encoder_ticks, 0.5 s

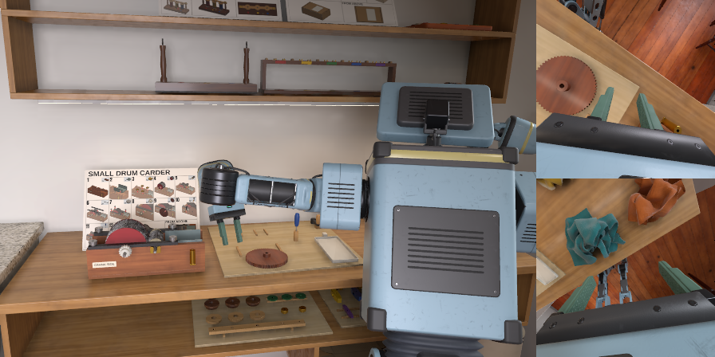R joints 138 49 -85 120 -64 102 -106, 381 -205 279, 0 0 -100, 0 -100 0, 110. L joints 95 116 -81 109 108 -101 33, 171 575 110, -32 -27 -91, -65 76 1, 41. Torso joints 433. Base. Camera -1175 292 654, 96 12 -24, 13 -99 2
3621,2605,1083,3408,1323,3210,844,110,3128,3373,1126,3289,3282,901,2428,41,433,0,0,2048

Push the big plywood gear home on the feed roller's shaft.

3622,2605,1084,3409,1324,3210,845,110,3052,3094,1105,3108,3510,842,2610,41,433,0,0,2048
